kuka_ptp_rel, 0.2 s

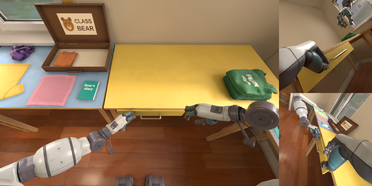R joints 41 93 -58 135 89 -15 -36, 394 -273 836, 8 15 -98, 46 87 17, 30, tips 21 33 153, 30 83 154, 6 83 155. L joints 28 51 -63 108 -126 -28 156, 461 47 678, 54 -58 -61, -42 45 -79, 0, tips 21 -50 153, 30 -65 155, 6 -61 153. Torso joints 466. Base. Head 0 58. Camera 191 0 1411, 53 0 -85, 0 -100 0

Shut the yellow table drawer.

R: PTP_REL {A1 -0.01, A2 0.02, A3 -0.01, A4 0.04, A5 -0.12, A6 0.02, A7 0.11}
R: GRIP(30.1)
L: PTP_REL {A1 0.66, A2 -0.13, A3 -0.18, A4 -0.38, A5 0.01, A6 0.12, A7 0.43}
